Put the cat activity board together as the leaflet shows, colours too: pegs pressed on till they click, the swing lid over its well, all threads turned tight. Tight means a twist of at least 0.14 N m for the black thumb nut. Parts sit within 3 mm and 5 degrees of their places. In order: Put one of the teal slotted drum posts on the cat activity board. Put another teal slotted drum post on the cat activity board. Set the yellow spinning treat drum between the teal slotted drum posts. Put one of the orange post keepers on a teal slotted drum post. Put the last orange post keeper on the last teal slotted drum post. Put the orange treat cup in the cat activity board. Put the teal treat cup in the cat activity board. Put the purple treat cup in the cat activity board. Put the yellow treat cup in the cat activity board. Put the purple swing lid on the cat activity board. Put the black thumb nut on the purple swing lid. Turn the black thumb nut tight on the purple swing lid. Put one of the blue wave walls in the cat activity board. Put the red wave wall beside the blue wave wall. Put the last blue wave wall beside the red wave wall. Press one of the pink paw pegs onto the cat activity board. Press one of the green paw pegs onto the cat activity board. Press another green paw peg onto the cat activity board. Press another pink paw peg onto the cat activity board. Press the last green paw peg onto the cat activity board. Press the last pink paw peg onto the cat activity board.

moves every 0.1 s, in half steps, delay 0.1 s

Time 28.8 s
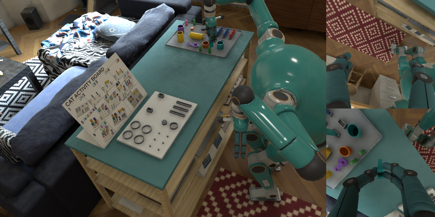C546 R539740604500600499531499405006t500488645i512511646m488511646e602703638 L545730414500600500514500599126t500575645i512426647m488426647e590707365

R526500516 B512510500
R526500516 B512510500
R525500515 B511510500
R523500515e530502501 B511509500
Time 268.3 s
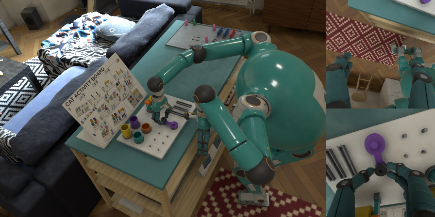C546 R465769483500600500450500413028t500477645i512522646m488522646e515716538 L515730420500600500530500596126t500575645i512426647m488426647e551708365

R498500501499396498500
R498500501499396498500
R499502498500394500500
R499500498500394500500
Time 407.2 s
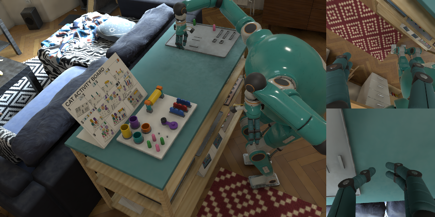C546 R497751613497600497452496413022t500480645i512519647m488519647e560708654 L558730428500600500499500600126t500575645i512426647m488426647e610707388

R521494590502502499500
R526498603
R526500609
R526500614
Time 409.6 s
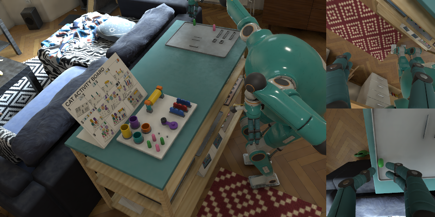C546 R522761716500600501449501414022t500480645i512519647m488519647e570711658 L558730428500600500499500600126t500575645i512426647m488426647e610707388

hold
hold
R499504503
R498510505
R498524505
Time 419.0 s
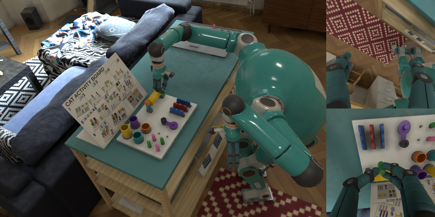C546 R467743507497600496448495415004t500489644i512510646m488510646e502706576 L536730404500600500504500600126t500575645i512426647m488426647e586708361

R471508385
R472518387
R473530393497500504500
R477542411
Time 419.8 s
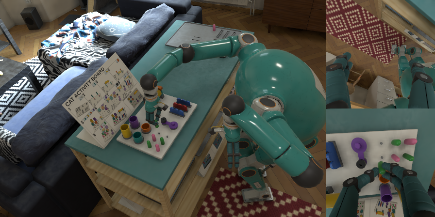C546 R458757469497600494449493414004t500489644i512510646m488510646e501711535 L536730404500600500504500600126t500575645i512426647m488426647e585708361

R499528498
R500510500
R500504500
R500502500
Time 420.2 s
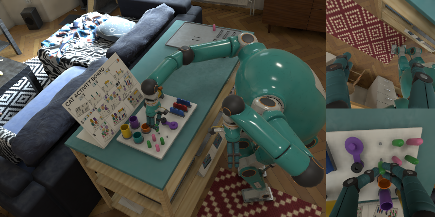C546 R458763469496600494449493414004t500489644i512510646m488510646e500714535 L536730404500600500504500600126t500575645i512426647m488426647e586708361

hold
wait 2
R502500499
R503504496
R505506496501500502500
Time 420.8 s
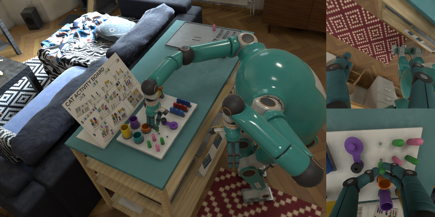C546 R458763469496600493449492414004t500489644i512510646m488510646e500714535 L536730404500600500504500600126t500575645i512426647m488426647e586708361

R505506496
R503506496
R504506494
R505508496
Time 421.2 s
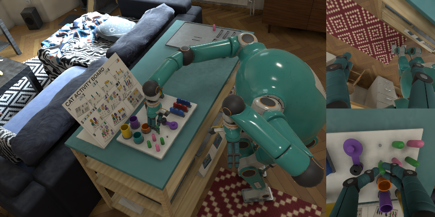C546 R459764468495600494449492414004t500489644i512510646m488510646e500715535 L536730404500600500504500600126t500575645i512426647m488426647e586708361

R502510499
R500510500
R500510500
R500512500
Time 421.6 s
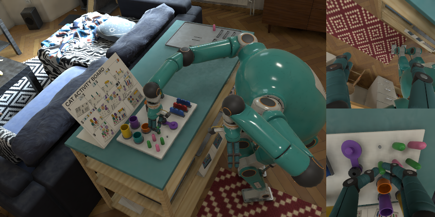C546 R459766467495600494449492414004t500489644i512510646m488510646e500716534 L536730404500600500504500600126t500575645i512426647m488426647e586708361

R498514501
R500518500
R500522500500500500500
R498524501
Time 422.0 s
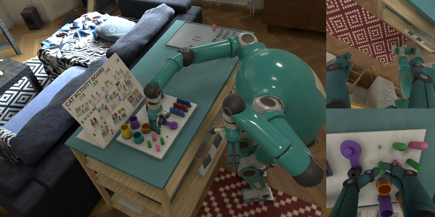C546 R459767467495600493449492414004t500489644i512510646m488510646e500717535 L536730405500600500504500600126t500575645i512426647m488426647e586708361

R498526501
R500522500
hold
Rt500520490i500484493
hold
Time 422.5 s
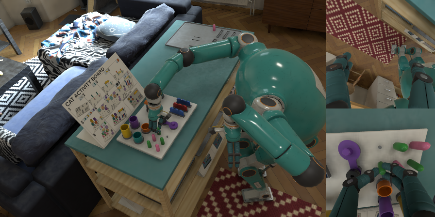C546 R459768467494600493449491414004t500490644i512510646m488509646e500717535 L537730405500600500504500600126t500575645i512426647m488426647e586708361

hold
R497502499500500500500
hold
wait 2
R500500500
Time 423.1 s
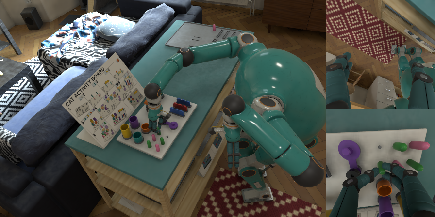C546 R459768467494600493449491414004t500489644i512511646m488509646e500717535 L536730404500600500504500600126t500575645i512426647m488426647e586708361

hold
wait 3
R500512500t500510496i500491497m500491497
R500520500502500499500t500501500i500499500m500499500
R500522500t500498500i500502500m500501500
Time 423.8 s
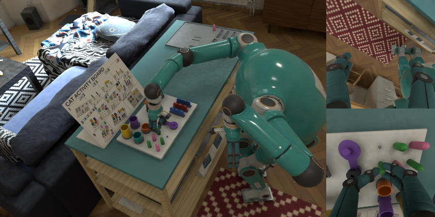C546 R459768467494600493449491414004t500489644i512511646m488510646e500717536 L536730404500600500504500600126t500575645i512426647m488426647e586708361

Rt500497500i500503500m500503500
Rt500496500i500504500m500504500
R500506500t500495500i500505500m500507500
R500492500t500493501i500506500m500508500
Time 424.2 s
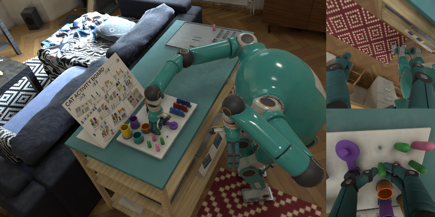C546 R459770467495600494449492414011t500486644i512514646m488513646e500719535 L536730404500600500504500600126t500575645i512426647m488426647e586708361

R500480500t500496501m500506500
R500458500i500502501m500502501
R500442500
R501430502m500499500
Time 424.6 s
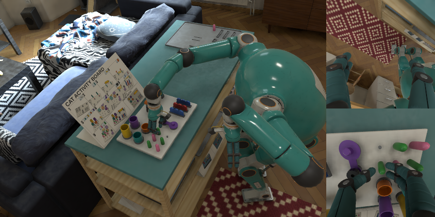C546 R459766467495600494449492414023t500480645i512519646m488520646e500716535 L536730404500600500504500600126t500575645i512426647m488426647e586708361

R502428504
R502440519
R506456539
R509470569e487480573
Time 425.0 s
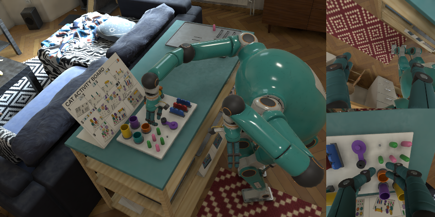C546 R459752469495600494449492414022t500480645i512519647m488519647e501709534 L536730404500600500504500600126t500575645i512426647m488426647e586708361

R511480592
R516490610502500499500
R520496619
R524502622
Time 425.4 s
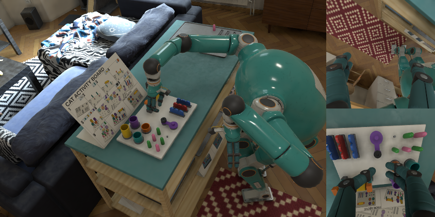C546 R462747487494600494449492414022t500480645i512519647m488519647e499707555 L536730404500600500504500600126t500575645i512426647m488426647e585708361

R525502621501500497500e517508618
R526502623503500496500e528502613 Le503494501
R528500622e537500609
R530504621
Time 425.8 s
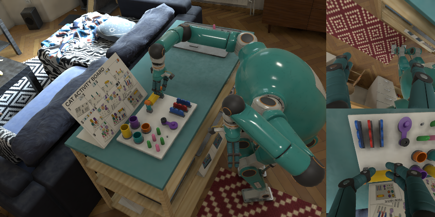C546 R467746513494600494449492414022t500480645i512519647m488519647e503708581 L536730404500600500504500600126t500575645i512426647m488426647e586707361

R531496618501500497500
R533500619
R533500619
R537500618
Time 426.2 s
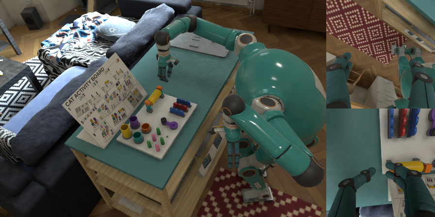C546 R474747539496600495449494414022t500480645i512519647m488519647e514710603 L536730404500600500504500600126t500575645i512426647m488426647e586707361

R539500617503500496500e585492579
R541500616e592486571
R541500616
R542500615
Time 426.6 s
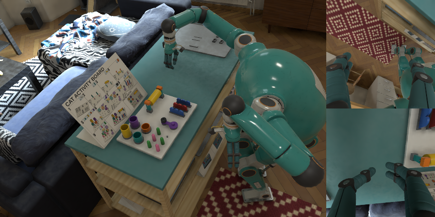C546 R483747568497600496449495414022t500480645i512519647m488519647e538708624 L536730404500600500504500600126t500575645i512426647m488426647e586708361

R547502615
R549500614502500499500
R550498612
R550500612501500497500
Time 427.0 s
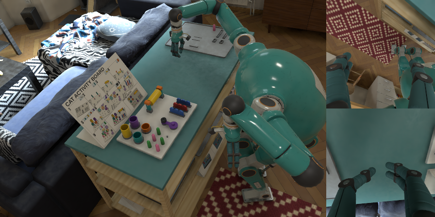C546 R492747590497600497449496414022t500480645i512519647m488519647e556706631 L536730404500600500504500600126t500575645i512426647m488426647e586708361

R551502611
R553500610502500499500
R558500610e581482494
R559500609
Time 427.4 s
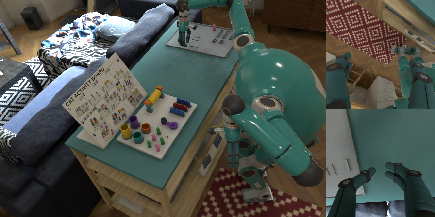C546 R503747614498600498449497414022t500480645i512519647m488519647e577699632 L536730404500600500504500600126t500575645i512426647m488426647e586708361

R559500607
R560500606
R562500605504500498500
R564500605
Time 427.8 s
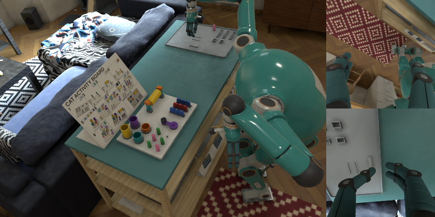C546 R517747638498600498449497414022t500480645i512519647m488519647e592697630 L536730404500600500504500600126t500575645i512426647m488426647e586708361

R566500604e530502494
R568500603
R568500603502498499500
R569502600
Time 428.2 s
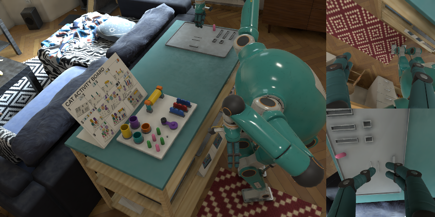C546 R531747661498600499449498414022t500480645i512519647m488519647e599696628 L536730404500600500504500600126t500575645i512426647m488426647e586707361

R569502597
R567508592
R562514581
R545526560
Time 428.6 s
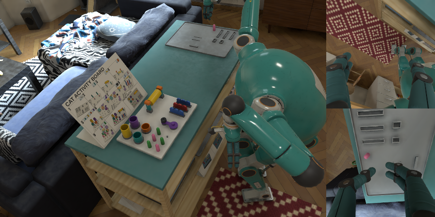C546 R546747682499600499450499414022t500480645i512519647m488519647e598697629 L536730404500600500504500600126t500575645i512426647m488426647e586707361

R530536539
R514548520
R504554509
R501542502502500499500
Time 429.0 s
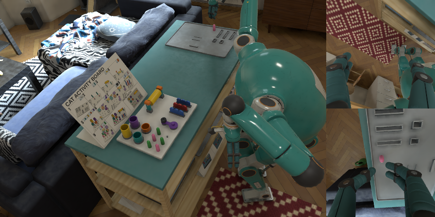C546 R554757692499600500450500414022t500480645i512519647m488519647e597700630 L536730404500600500504500600126t500575645i512426647m488426647e586707361

R499526498
R499512498
hold
R500502500
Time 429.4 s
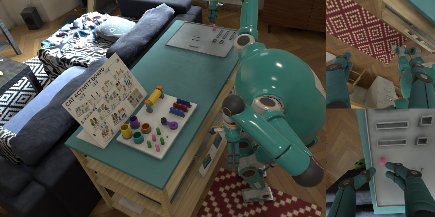C546 R554762692500600501450500414022t500480645i512519647m488519647e597700630 L536730404500600500504500600126t500575645i512426647m488426647e586707361

hold
hold
hold
R500506496
R501516493
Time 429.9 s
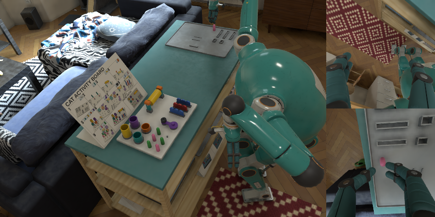C546 R554762692500600501450500414022t500480645i512519647m488519647e597700630 L536730404500600500504500600126t500575645i512426647m488426647e586707361

R500530496
R499538498
R499534498
R500522500
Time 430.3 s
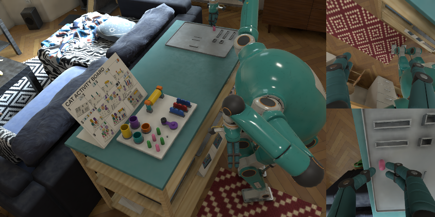C546 R554767691500600501450500413022t500480645i512519647m488519647e598701630 L536730404500600500504500600126t500575645i512426647m488426647e586707361

R500512500
hold
hold
hold
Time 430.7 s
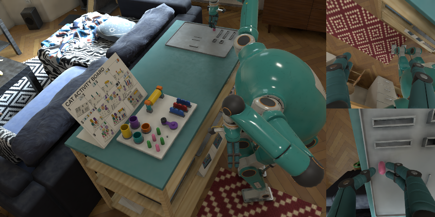C546 R554771691500600501450500413022t500480645i512519647m488519647e598702631 L536730404500600500504500600126t500575645i512426647m488426647e586707361

hold
Rt500505500i500494500m500495500
R501500497
Ri500494499m500495500
R500500500t500505500i500494499m500495500
Rt500505500i500494500m500495500
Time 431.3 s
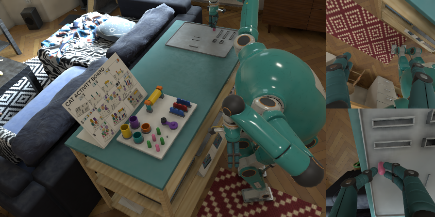C546 R554771690500600501450500414012t500485645i512513647m488514647e598702630 L536730404500600500504500600126t500575645i512426647m488426647e586707361

Rm500495500
Rt500504499i500497499m500497499
Rt500512494i500491495m500491495
Rt500520489i500485492m500485492
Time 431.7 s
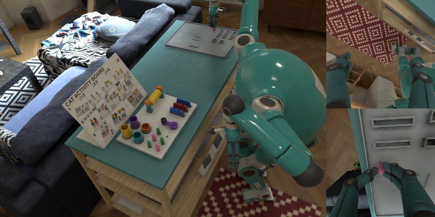C546 R554771690500600501450500413008t500487646i512511647m488512647e598702630 L536730404500600500504500600126t500575645i512426647m488426647e586707361

Rt500522488i500484492m500483492
R500498500t500522488i500484492
R500490500t500521489
R500480500
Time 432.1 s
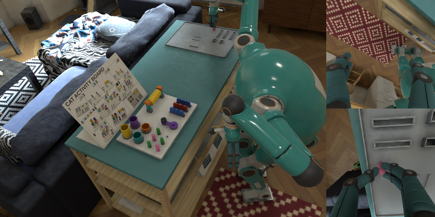C546 R554770690500600501450500413004t500489644i512510646m488511646e598702630 L536730404500600500504500600126t500575645i512426647m488426647e586707361

R498464496m500483492
R493450490
R479442475
R463444456
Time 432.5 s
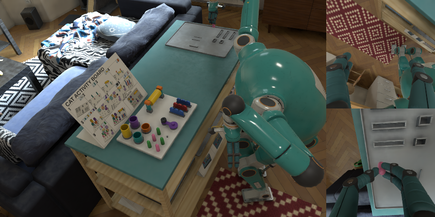C546 R553762689500600501450500414004t500489644i512510646m488511646e599700630 L536730404500600500504500600126t500575645i512426647m488426647e586707361

R446454435e506492495
R436464418
R428474406497500499500
R426486402
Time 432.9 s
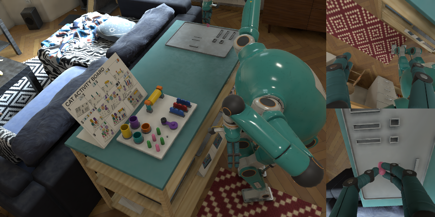C546 R540752674500600501450501414004t500489644i512510646m488511646e600697628 L536730404500600500504500600126t500575645i512426647m488426647e586708361

R427494400
R429498399
R430500396
R432500395496500502500e464510513
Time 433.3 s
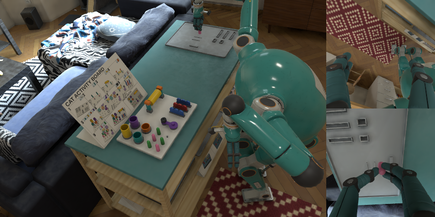C546 R524751652500600500450500414004t500489644i512510646m488511646e597696629 L536730404500600500504500600126t500575645i512426647m488426647e586708361

R436500395e458514514
R438500395
R439502392
R441500391
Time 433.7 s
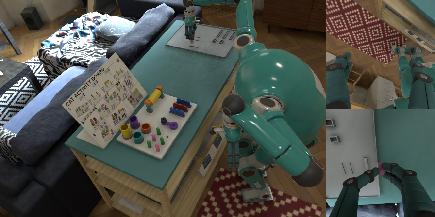C546 R510751629499600499450498414004t500489644i512510646m488511646e587698631 L536730404500600500504500600126t500575645i512426647m488426647e586708361

R445500391
R447500390
R448500388
R450500387496502502500
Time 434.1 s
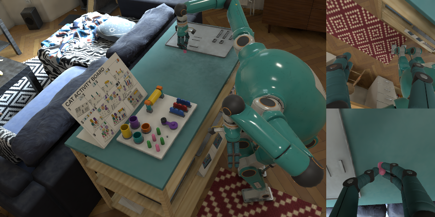C546 R498751605499600498450498414004t500489644i512510646m488511646e571702633 L536730404500600500504500600126t500575645i512426647m488426647e586708361

R451500386e402518481
R455500384e397518472
R458498382e394516460
R461502383498500501500e396516450
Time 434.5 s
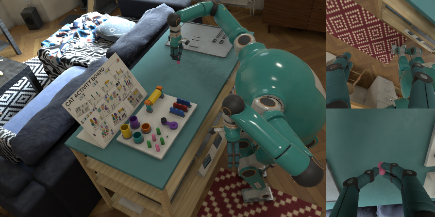C546 R488751579498600497449496414004t500489644i512510646m488511646e549707629 L536730404500600500504500600126t500575645i512426647m488426647e586707361

R460500381e401514443
R465500381e406510434
R468500380e414504428
R470500379499500503500
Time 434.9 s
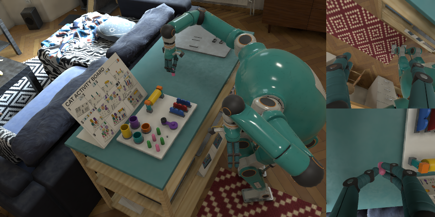C546 R480751554498600496449496414004t500489644i512510646m488511646e527710617 L536730404500600500504500600126t500575645i512426647m488426647e586707361

R472500378
R475500379
R477500380496500502500
R481500378e451496399
